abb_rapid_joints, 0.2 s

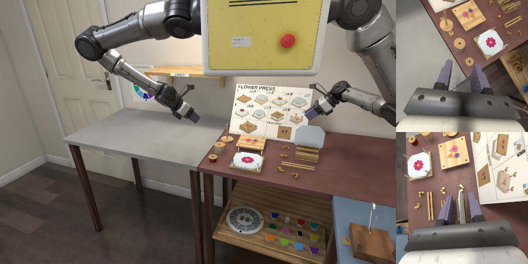R joints 3 39 -17 97 -99 71 -69, 421 -262 189, 11 70 -70, 98 -19 -4, 28. L joints 48 79 -117 133 -32 -23 -102, 242 265 228, 45 -54 -71, -77 -64 0, 40. Torso joints 662. Base. Camera -744 14 633, 88 21 -43, 21 -98 -5
T_ROB_R: MoveAbsJ [3.2,38.7,-16.7,96.9,-99.3,70.6,-69.3], vmax, fine, tool0;
T_ROB_R: g_MoveTo 28.4;
T_ROB_L: MoveAbsJ [48.1,79.5,-117.3,133.1,-32.2,-23.4,-102.3], vmax, fine, tool0;
T_ROB_L: g_MoveTo 39.7;
Set_torso [662.5];
Set_base [0.0,0.0,0.0];

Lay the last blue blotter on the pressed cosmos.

T_ROB_R: MoveAbsJ [4.0,39.4,-15.6,94.9,-98.2,70.4,-69.7], vmax, fine, tool0;
T_ROB_L: MoveAbsJ [48.0,79.5,-117.3,133.1,-32.3,-23.4,-102.3], vmax, fine, tool0;
Set_base [0.0,0.1,0.0];
